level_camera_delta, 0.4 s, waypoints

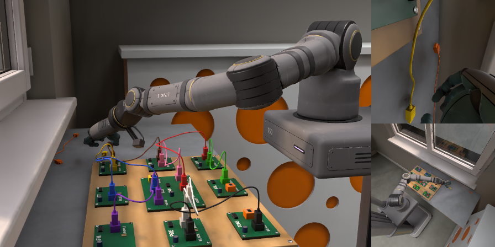R -223 300 1075, -8 68 73, -99 0 -10, 11, tips 15 23 90, 15 57 91, 5 36 62. Base. Camera 1133, 0 22 98, 100 1 0

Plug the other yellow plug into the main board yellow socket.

R497533521500500500501t500500500i500500500m500501500 B500500500
